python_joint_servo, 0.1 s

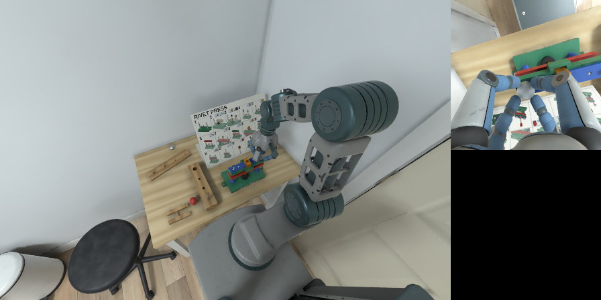R joints 92 -79 6 128 0 46 -41, 341 -232 162, 0 0 -100, 88 47 0, 32, tips 0 -26 157, 24 0 157, 0 25 157, -26 0 157. Torso joints 589. Base. Head -28 52. Camera 6 128 794, 54 -29 -79, -47 -88 0
arm.servo_j([1.604, -1.373, 0.102, 2.240, -0.003, 0.796, -0.714])
arm.gripper.move(0.032)
arm.move_thumb(0.000, -0.026, 0.157)
arm.move_index(0.024, 0.000, 0.157)
arm.move_middle(0.000, 0.025, 0.157)
arm.move_ring(-0.026, 0.000, 0.157)
torso.move(0.589)
base.move(0.000, 0.000, 0.000)
head.move(-0.488, 0.906)

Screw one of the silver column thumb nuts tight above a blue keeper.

arm.servo_j([1.604, -1.374, 0.103, 2.241, -0.003, 0.793, -0.712])
arm.gripper.move(0.035)
arm.move_thumb(0.000, -0.028, 0.157)
arm.move_index(0.027, 0.000, 0.157)
arm.move_middle(0.000, 0.026, 0.157)
arm.move_ring(-0.028, 0.000, 0.157)
head.move(-0.486, 0.907)
